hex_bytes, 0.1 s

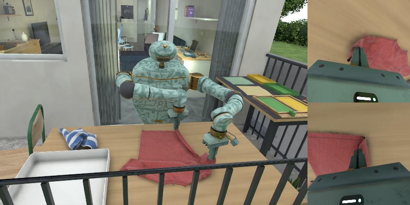R 160 621 963, -1 100 5, 95 -1 31, 3. L 296 599 686, -5 100 -6, -92 -7 -39, 3. Base. Camera 1461, 2 43 90, 100 -4 0

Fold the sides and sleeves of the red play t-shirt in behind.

80F8387F680580C841FDE7E884A7D681C813843F42800800800
